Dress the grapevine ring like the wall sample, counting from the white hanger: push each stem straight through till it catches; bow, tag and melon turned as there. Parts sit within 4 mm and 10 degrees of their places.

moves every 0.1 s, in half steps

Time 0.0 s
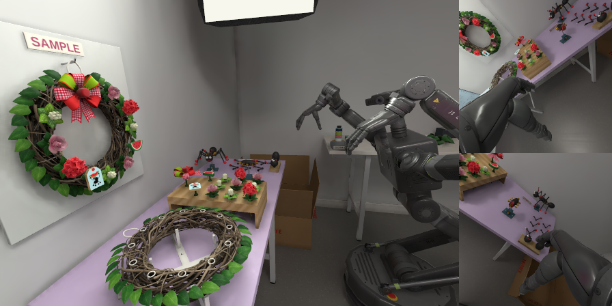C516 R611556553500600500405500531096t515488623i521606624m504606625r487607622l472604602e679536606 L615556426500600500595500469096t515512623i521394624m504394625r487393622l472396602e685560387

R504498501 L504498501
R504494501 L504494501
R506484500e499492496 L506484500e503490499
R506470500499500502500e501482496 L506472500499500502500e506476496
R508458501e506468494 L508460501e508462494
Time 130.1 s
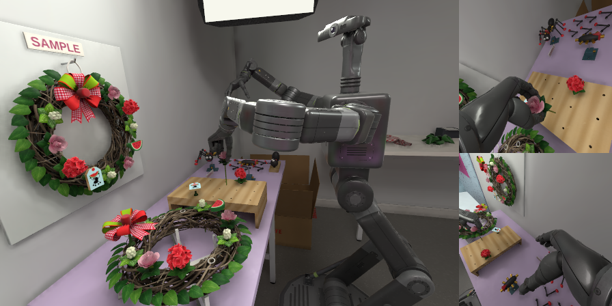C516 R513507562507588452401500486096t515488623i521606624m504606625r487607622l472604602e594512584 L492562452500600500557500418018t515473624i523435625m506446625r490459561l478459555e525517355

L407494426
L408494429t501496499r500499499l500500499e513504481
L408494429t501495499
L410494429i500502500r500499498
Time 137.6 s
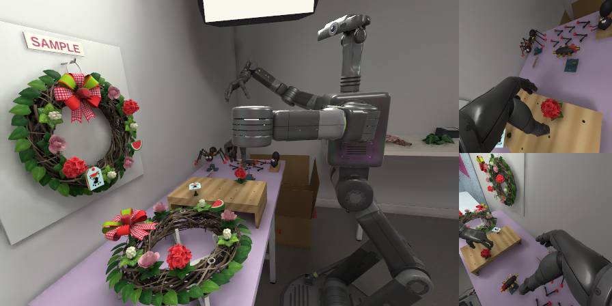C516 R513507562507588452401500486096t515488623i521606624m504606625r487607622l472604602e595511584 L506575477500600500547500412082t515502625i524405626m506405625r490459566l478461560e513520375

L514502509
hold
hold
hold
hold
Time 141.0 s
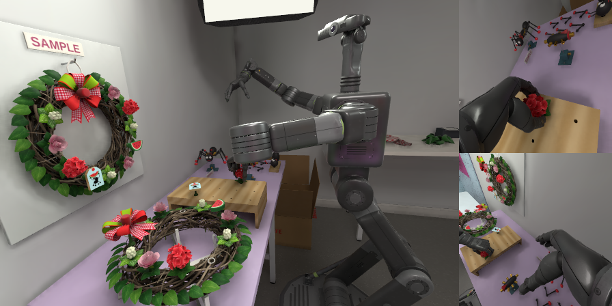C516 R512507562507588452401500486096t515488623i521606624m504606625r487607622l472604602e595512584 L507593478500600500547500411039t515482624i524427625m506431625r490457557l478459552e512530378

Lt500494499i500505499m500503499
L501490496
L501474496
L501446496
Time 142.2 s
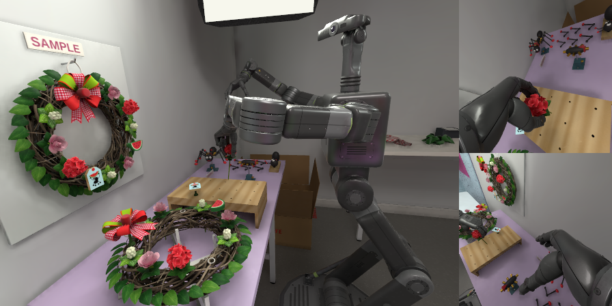C516 R512507562507588452401500486096t515488623i521606624m504606625r487607622l472604602e595512584 L495561464500600500547500412036t515481624i524428626m506432625r490458558l479459553e518516366

L420492412t501495500i499505499e527514446
L422494412t501497500i500504499m500501500r500500501l500501501e527510452
L423494415r500501502e524508462
L421496414t501497499i500503499r500501502l500501502e518514470
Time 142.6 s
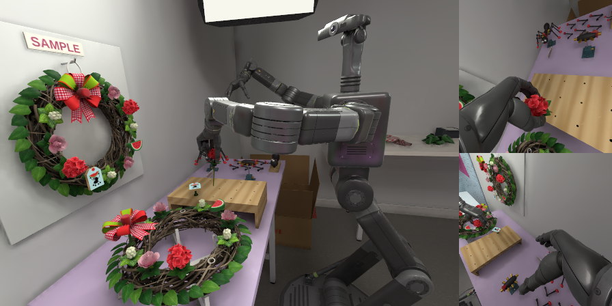C516 R512507562507588452401500486096t515488623i521606624m504606625r487607622l472604602e595512584 L480560447500600500547500411036t515482625i524429625m506432625r490459559l478459554e523518356

L421492414t500498500i499502500r500501502e517510474
L421494414m500499500r500500502l501501502
L420494412t500498500r500500503l501501502
L423496415t500498500
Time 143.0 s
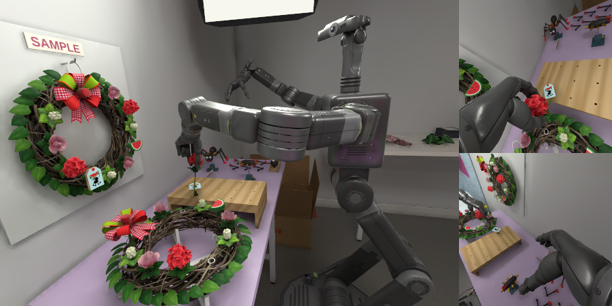C516 R512507561507588452401500486096t515488623i521606624m504606625r487607622l472604602e595512584 L464559430500600501546500411037t515482625i524429626m506432625r490459562l479461556e526520352

L426500418m500501500l500500502
L439506431t500499500r500500501
L455512451
L477512473497502501500r500501501e493500508
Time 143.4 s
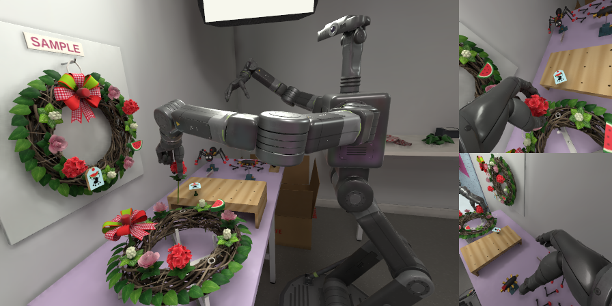C516 R512507561507588452401500486096t515488623i521606624m504606625r487607622l472604602e595512584 L453561417500600501546500411037t515483625i523429626m506432625r490459564l479461558e526523353

Le496496505
L501498498i500501500
hold
hold
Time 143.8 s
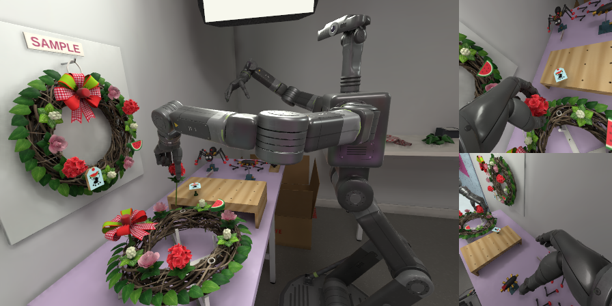C516 R512507562507588452401500486096t515488623i521606624m504606625r487607622l472604602e595512584 L452561417500600500546500411037t515483625i524429626m506432625r491460564l479461558e525522353

hold
L502498501l500500501
L503498503
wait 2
L502498501
hold
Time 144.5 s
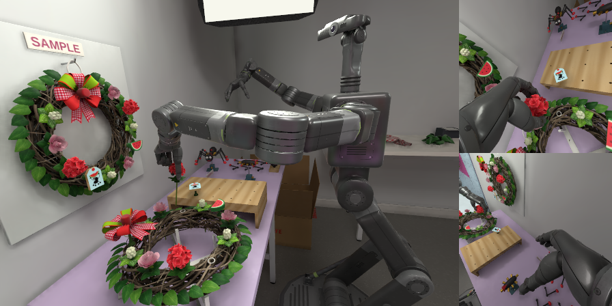C516 R512507561507588452401500486096t515488623i521606624m504606625r487607622l472604602e595512584 L452561417500600500546500411038t515483625i524429626m506432625r491460564l479461559e525522353

hold
L521500501
L539502503
L535506503
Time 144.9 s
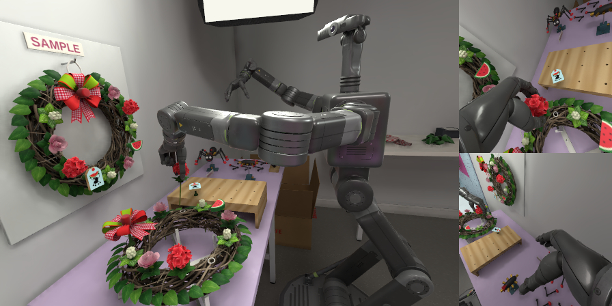C516 R512507562507588452401500486096t515488623i521606624m504606625r487607622l472604602e595512584 L456562418500600499546500411038t515483625i524429626m506432625r491460564l479461559e527523351

L517508499
L503512499
L500516500
L500520500
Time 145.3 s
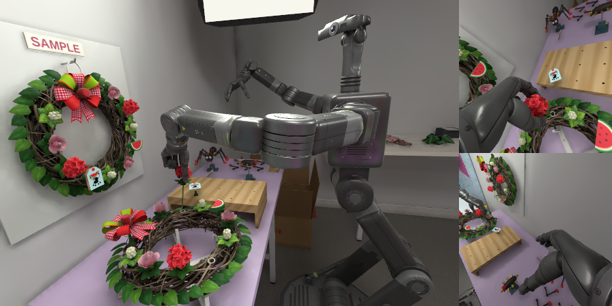C516 R512507562507588452401500486096t515488623i521606624m504606625r487607622l472604602e595512584 L457565418500600500546500411038t515483625i524429626m506432625r491460564l479461559e528524350

L500526500
L496540499
L490556499
L485564499e492520510
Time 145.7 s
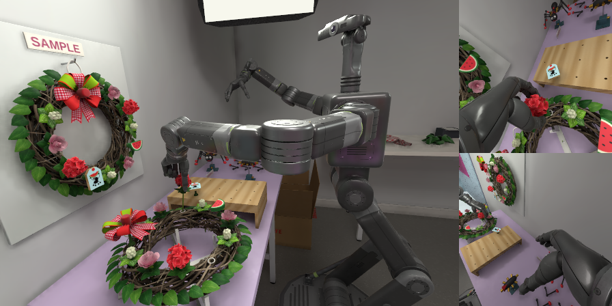C516 R513507561507588452401500486096t515488623i521606624m504606625r487607622l472604602e595512584 L455574418500600499546499411038t515483625i524429626m506432626r491460564l479461559e527527350

L485568501e492520512
L487560500e489518513
L490552499e495518509
L494540498
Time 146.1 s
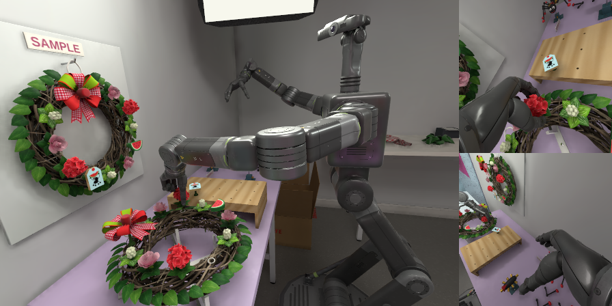C516 R512507562507588452401500486096t515488623i521606624m504606625r487607622l472604602e595512584 L452586418500600499546499411038t515483625i524429626m506432626r491460564l479461559e525530353

L498530499502500501500
L502520501
L502516501
L502510501
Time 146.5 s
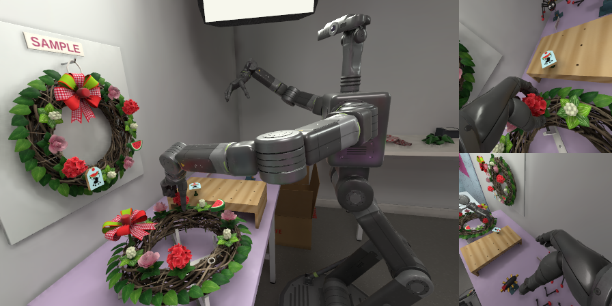C516 R512507562507588452401500486096t515488623i521606624m504606625r487607622l472604602e595511584 L452590418500600500546500411037t515482625i524429626m506433625r491460564l479461559e525532353

L503508499
L503510497
L503512497
hold
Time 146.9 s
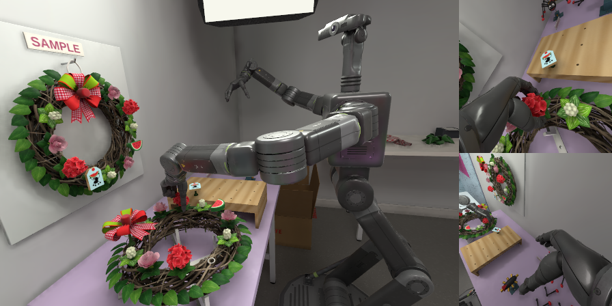C516 R513507562507588452401500486096t515488623i521606624m504606625r487607622l472604602e595511584 L452591418500600501546501411038t515483625i524428626m506433625r490460564l479461559e525533353

hold
L503502497
L503496497
L503494497
hold
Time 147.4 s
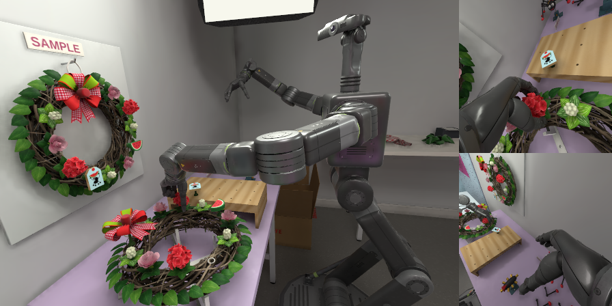C516 R512507562507588452401500486096t515488623i521606624m504606625r487607622l472604602e595512584 L452590418500600500546500411041t515485625i524427626m506432625r490460564l479461559e525533353

hold
hold
L503494499t500498500i500502500
Lt500501500i500501500
L503492499i500499500m500499500
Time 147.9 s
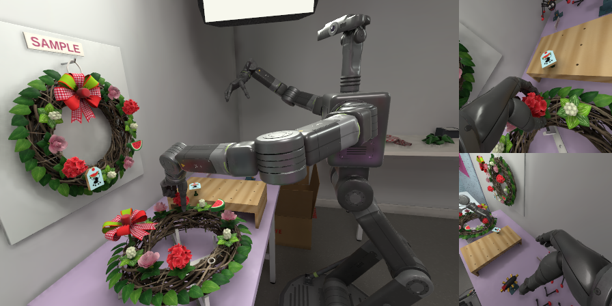C516 R512507562507588452401500486096t515488623i521606624m504606625r487607622l472604602e595512584 L452590418500600500546500411042t515485625i524426626m506432626r490460564l479461559e525533353

Lt500502500i500498500m500498500
L502492501t500502500i500498500m500497500
L502492501t500503500i500498500m500497500
L502490501t500507500i499491499m500487499r500500501
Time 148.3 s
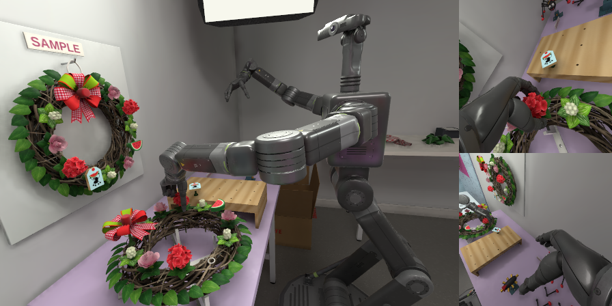C516 R512507561507588452401500486096t515488623i521606624m504606625r487607622l472604602e595511584 L452590418500600500546500411047t515487625i525423627m506428626r490460564l479461559e525532353

L502488501t500511499i499487498m500480498
L502476501t500514499i499485499m500477498r500500501l500500501
L502458501t501515500i500486500m500484500
L503426503t501508500r500500501
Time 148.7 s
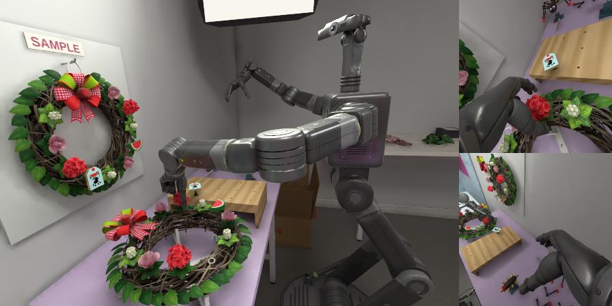C516 R512507561507588452401500486096t515488623i521606624m504606625r487607622l472604602e595512584 L452585418500600500546500411085t515504625i524405626m506403624r490460565l478461560e525531353

L506404515500504500500t500501500m500498501e494460506
L512418551500512500500t500498500
L520452591500518500500m500501500
L526488617498522499500
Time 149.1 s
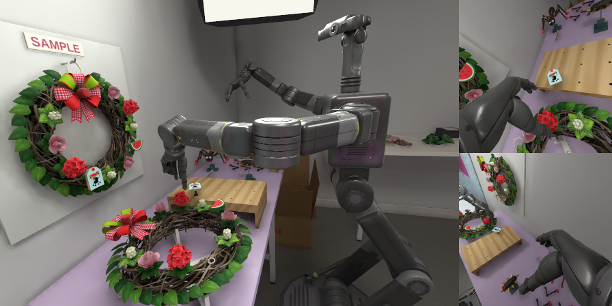C516 R513507561507588452401500486096t515488623i521606624m504606625r487607622l472604602e595512584 L454571427500600500540500408089t515505625i524401626m506401625r490460566l478461560e522525357

L524508622500524500500
L523532613500524500500e466512569
L522548598500520500500e472518564
L516554565499516502500e483522545
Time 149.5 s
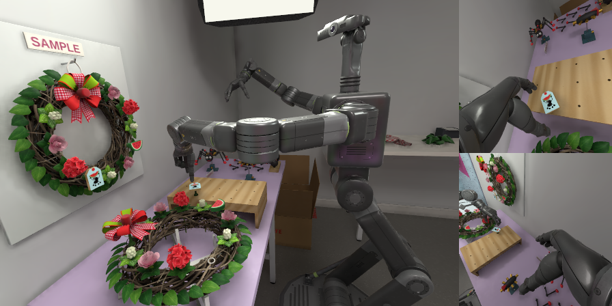C516 R512507562507588452401500486096t515488623i521606624m504606625r487607622l472604602e595512584 L457575447500600500527500404088t515505625i524401626m506402625r490460566l478461560e515527370

L511548531e488524528
L503526505502504501500e497516509
L503508499
hold
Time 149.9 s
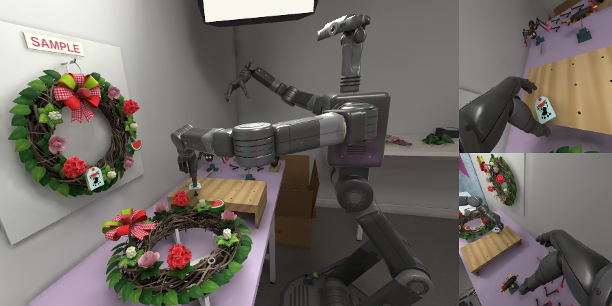C516 R512507562507588452401500486096t515488623i521606624m504606625r487607622l472604602e595511584 L458582454500600500521500402088t515505625i524401626m506402625r490460566l478461560e514530373

hold
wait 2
L501498498
L501498496
L501498496
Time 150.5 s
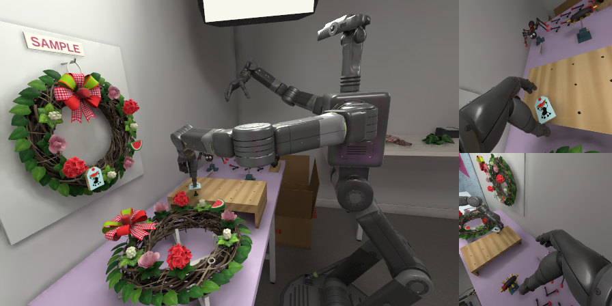C516 R512507562507588452401500486096t515488623i521606624m504606625r487607622l472604602e595512584 L458583453500600500521500402088t515505625i524401626m506402625r490460566l478461560e514530373

hold
hold
L501512498t500498500i500502500m500503500
L501526498t500492500i500508500m500509500
L500538500t500489500i500511500m500512500
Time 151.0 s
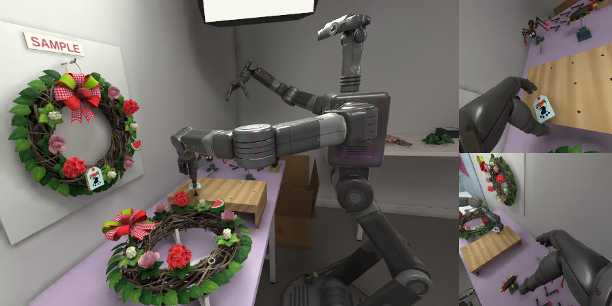C516 R512507562507588452401500486096t515488623i521606624m504606625r487607622l472604602e595512584 L458585453500600500521500402081t515502625i524405626m506406625r490460566l478461560e514532373

L502534501t500490500i500510500m500512500
L502522501t500491500i500509500m500505500
Lt500497500i500504500m500504500
Lt500497500i500503500
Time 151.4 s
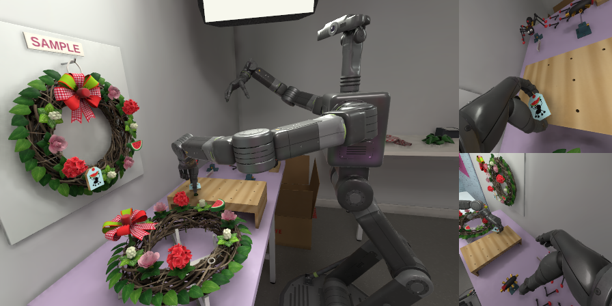C516 R512507562507588452401500486096t515488623i521606624m504606625r487607622l472604602e595512584 L458590454500600500521500402061t515491625i524416626m506416625r490460566l478461560e514534374

Lt500498500i500501500
Lt500493500i500502500m500503500r500499498l501500498
Lt500491499i500503499m500504499r500500497
Ll501500497
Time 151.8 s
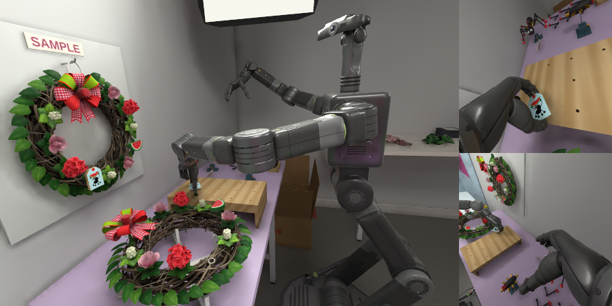C516 R512507562507588452401500486096t515488623i521606624m504606625r487607622l472604602e595512584 L458590454500600500521500402059t515490625i524416625m506417625r491460564l479461558e514534374

Lt500490499i499506500m500506499r500500497
Li499507500m500507499r500500497l500500498
Ll500500498
Lr499500497l500500498
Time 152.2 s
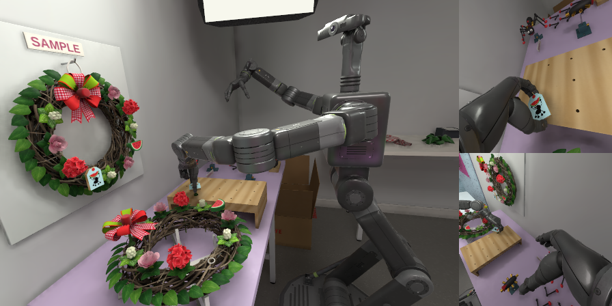C516 R512507562507588452401500486096t515488623i521606624m504606625r487607622l472604602e595512584 L458590454500600500521500402058t515490624i523418625m506418625r491460561l479461555e514534374

hold
Lt501489500i500505500r500499497l500499498
L503488499
L503472499
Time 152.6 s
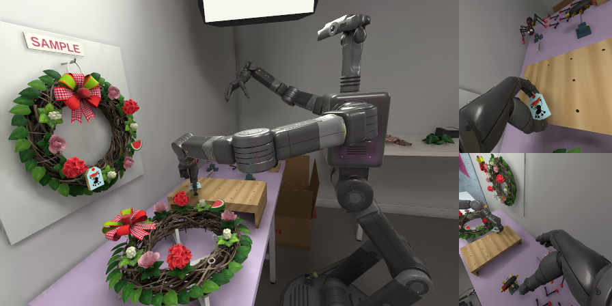C516 R512507562507588452401500486096t515488623i521606624m504606625r487607622l472604602e595512584 L458589454500600500521500402058t515490625i524418625m506418625r490459558l479460553e514534374

L501444498r499499499l500499498
L501414498e498458499
L503390497500496500500e498446499
L503378497500490500500t500489499r500499499e501442496
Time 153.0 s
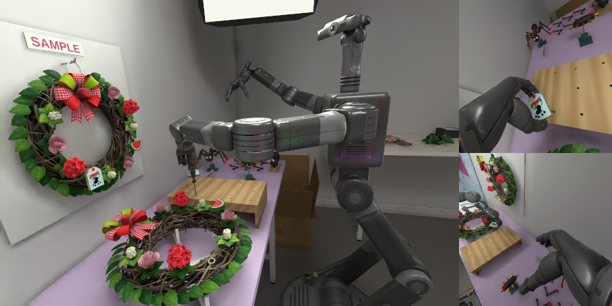C516 R512507562507588452401500486096t515488623i521606624m504606625r487607622l472604602e595512584 L458575454500600500522500402058t515490625i524418625m506418625r490459557l478459551e514527373

L506384481500484500500e510444482
L513400456500478500500
L520420422500474500500
L526444399501470498500
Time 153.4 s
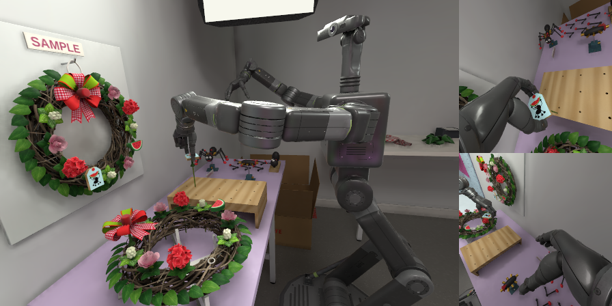C516 R512507562507588452401500486096t515488623i521606624m504606625r487607622l472604602e595512584 L461554444499600500537500407058t515490624i524418625m506418625r490458556l478459551e518518366

L528470385501468498500
L530484381501466498500
L529490383498464499500e567500415
L529490383498464499500
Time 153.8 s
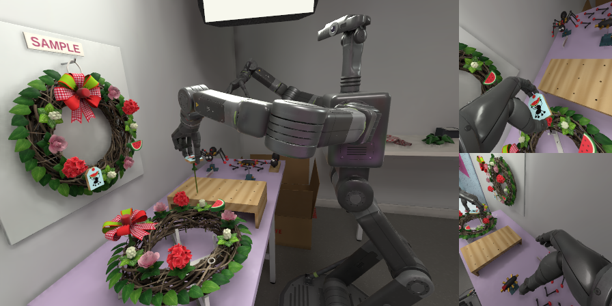C516 R512507561507588452401500486096t515488623i521606624m504606625r487607622l472604602e595512584 L466551424500600500555500417058t515490624i524418625m506418625r490458556l478459551e530518348

L531490384500464500500
L532490382500464500500
L532488382500464500500
L529490383498464499500
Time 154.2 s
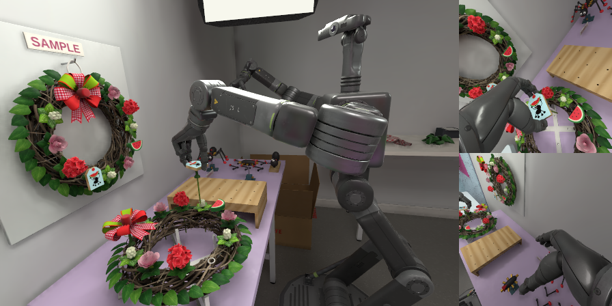C516 R512507561507588452401500486096t515488623i521606624m504606625r487607622l472604602e595512584 L473549398500600500576501435058t515490624i524418625m506418625r490458556l478459551e546521334

L528490385498464499500
L530490386498466499500
L531490384500468500500
L531494384501470498500
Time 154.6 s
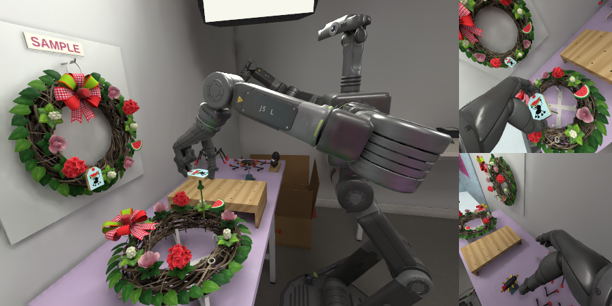C516 R512507561507588452401500486096t515488623i521606624m504606625r487607622l472604602e595512584 L478548378500600500588500452058t515490624i524418625m506418625r490458556l478459551e560525326

L529508389500472500500
L526534399498474499500
L519550424498482499500e555524487
L512548460e534518494
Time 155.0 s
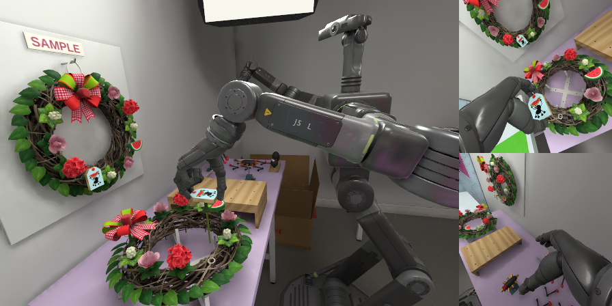C516 R513507561507588452401500486096t515488623i521606624m504606625r487607622l472604602e595512584 L483555357500600500595500468058t515490624i524418625m506418625r490458556l478459551e574530322

L504534487500498500500
L500514500
hold
hold
hold
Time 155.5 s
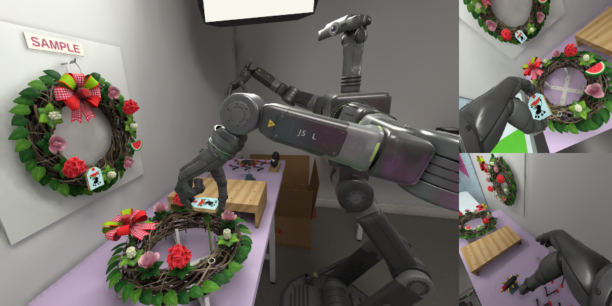C516 R513507561507588452401500486096t515488623i521606624m504606625r487607622l472604602e595512584 L483558357500600500595500469058t515490624i524418625m506418625r490458556l478459551e576531322

hold
hold
L501498503
L501500504
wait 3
L498500499
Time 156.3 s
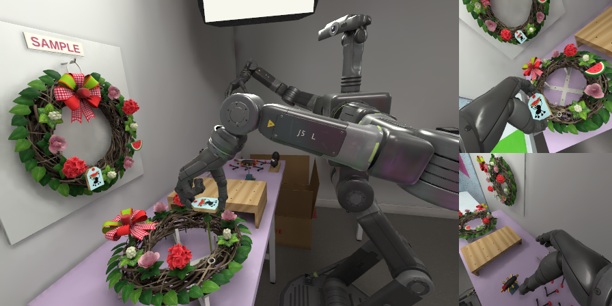C516 R513507561507588452401500486096t515488623i521606624m504606625r487607622l472604602e595512584 L483558357500600500595500469058t515490624i524418625m506418625r490458556l478459551e576531322

L497506497
L497512497
L500518500
L500524500
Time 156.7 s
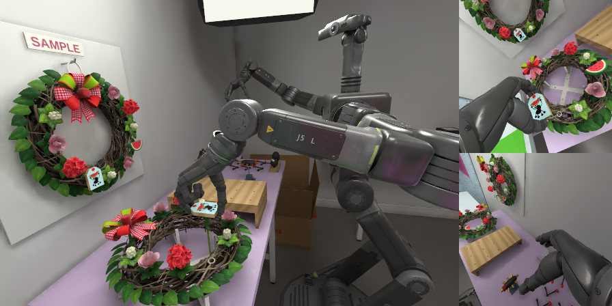C516 R513507561507588452401500486096t515488623i521606624m504606625r487607622l472604602e595512584 L483561356500600500595500469058t515490624i524418625m506418625r490458556l478459551e576531322

L501532503
L501544503
L501554503
L502562501
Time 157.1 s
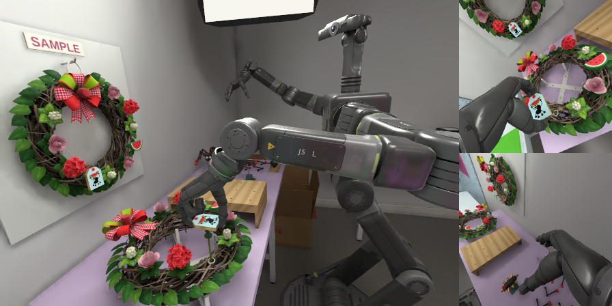C516 R513507561507588452401500486096t515488623i521606624m504606625r487607622l472604602e595512584 L483571357500600500595500469058t515490624i524418625m506418625r490458556l478459551e578531321

L503566503
L503562503
L501552503
L499540502e499506502
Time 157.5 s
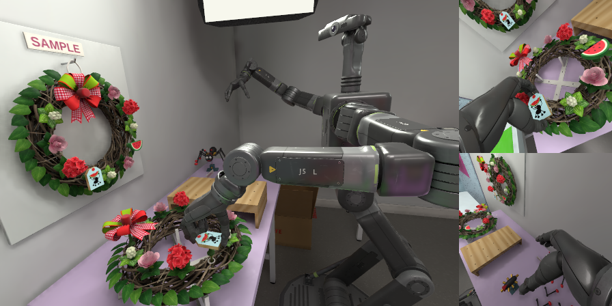C516 R513507561507588452401500486096t515488623i521606624m504606625r487607622l472604602e595512584 L483581357500600500595500469058t515490624i524418625m506418625r490458556l478459551e579531321

L499528502
L499514502
L502504501
hold
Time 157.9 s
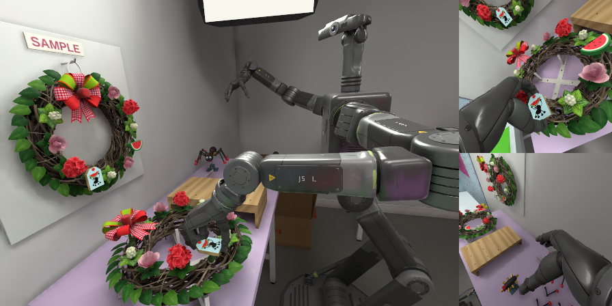C516 R513507561507588452401500486096t515488623i521606624m504606625r487607622l472604602e595512584 L483586357500600500595500469058t515490624i524418625m506418625r490458556l478459551e578531321

hold
L501500503t501483499i499508500m500509499r500499500
L501504503t502477497i499511499m500511498
L501508503
L500508500t501477497i499512499m500512498
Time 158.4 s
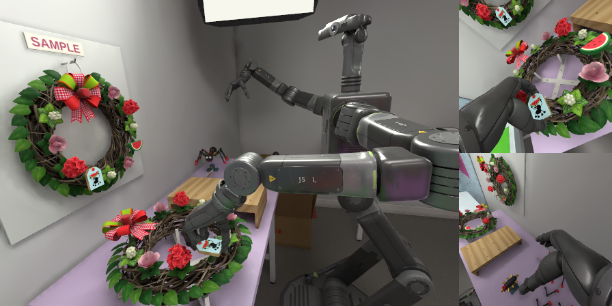C516 R513507561507588452401500486096t515488623i521606624m504606625r487607622l472604602e595512584 L483586357500600500595500469057t515490624i524418626m506418625r490457556l478459551e578531321

L502510501
L502514501
L502516501
L500498500
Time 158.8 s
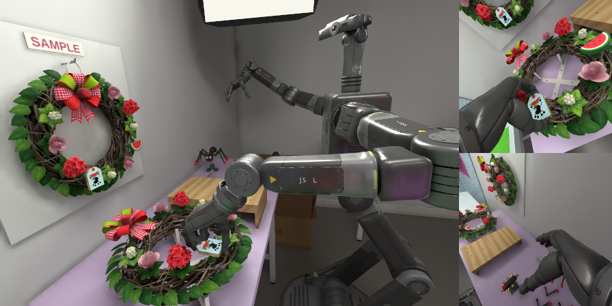C516 R513507561507588452401500486096t515488623i521606624m504606625r487607622l472604602e595512584 L483587357499600500595501469057t515490624i523418626m506418625r490457556l478459551e578531321

hold
hold
hold
hold
hold
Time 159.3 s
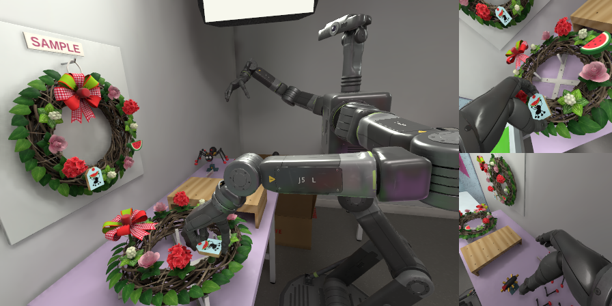C516 R513507561507588452401500486096t515488623i521606624m504606625r487607622l472604602e595512584 L483587357500600500595500469057t515490624i523419626m506419625r490457556l478459551e578531321

Lt501486499i500506499m500507499
Lt500498500i500501500m500501500
Lt500501500i500499500m500499500
Lt500501500i500499500m500499500
L502498501t500501500i500498500m500498500
Lt500502500i500497500m500497500
Lt500507500i500493500m500492500r500501502l500501501
Li500492500m500492500r500503504l500501503
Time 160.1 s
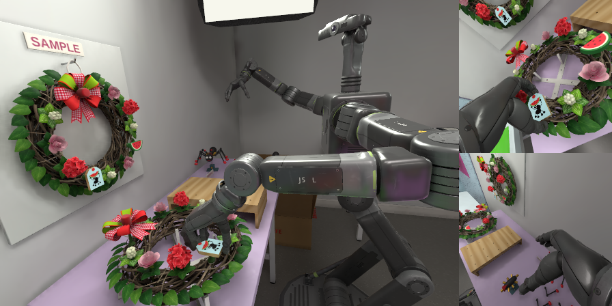C516 R513507561507588452401500486096t515488623i521606624m504606625r487607622l472604602e595512584 L483587357500600500595500469064t515494624i524415626m506415625r490457556l478459551e578531321

Lt500504500r500502506l501503504
Lr500501504l501501505
L499496502
Lr500500502l500500503
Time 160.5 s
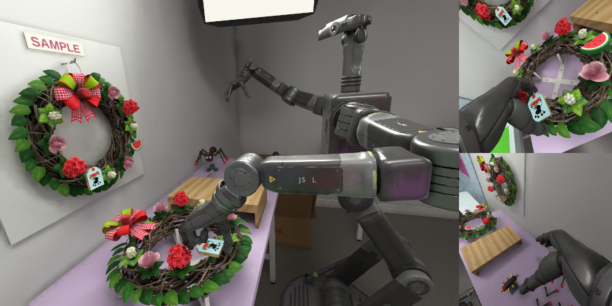C516 R513507561507588452401500486096t515488623i521606624m504606625r487607622l472604602e595512584 L483586357500600500595500469077t515499624i524408626m506408625r490460562l479461557e578531321

L499490502r500500502
L502476501r500500502l500500502
L502454501500502500500r500500502
L502424501500506500500r500500502
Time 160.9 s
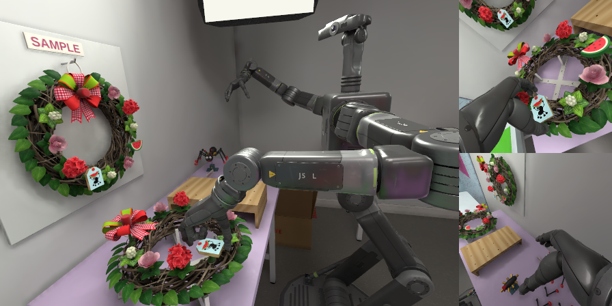C516 R513507561507588452401500486096t515488623i521606624m504606625r487607622l472604602e595512584 L483582357500600500595500468077t515499624i524408626m506408625r490460565l478461559e578531321

L503400505500512500500
L506388513500518500500
L515396530498522499500
L530414555498522499500
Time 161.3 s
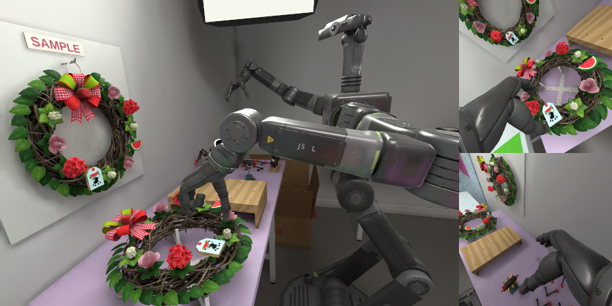C516 R513507561507588452401500486096t515488623i521606624m504606625r487607622l472604602e595512584 L484565358500600500592500460077t515499624i524408626m506408625r490460566l478461559e576530321

L543438578500522500500
L553462592500524500500e490504505
L557480600500524500500
L558488602501524498500
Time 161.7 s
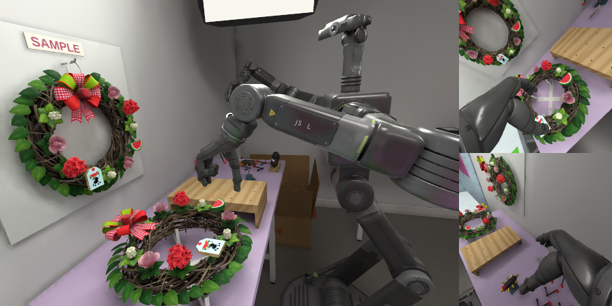C516 R513507561507588452401500486096t515488623i521606624m504606625r487607622l472604602e595512584 L493554376499600499583500445077t515499624i524408626m506408625r490460566l478461559e574531322

L557492600501522498500
L556492597501520498500
L551492587500516500500
L537494565502510501500
